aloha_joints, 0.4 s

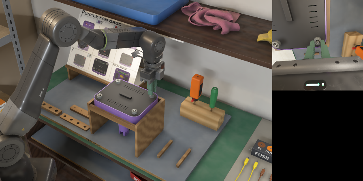R joints 50 45 61 0 73 74, 395 -509 1026, 0 -1 -100, 82 -57 0, 15. Torso joints 482. Camera -757 -458 1908, 79 1 -61, 1 -100 -1
[0.880, 0.793, 1.064, -0.003, 1.278, 1.294, 0.14, 0.482]

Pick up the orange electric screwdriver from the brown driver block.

[0.881, 0.789, 1.058, -0.002, 1.283, 1.284, 0.14, 0.482]
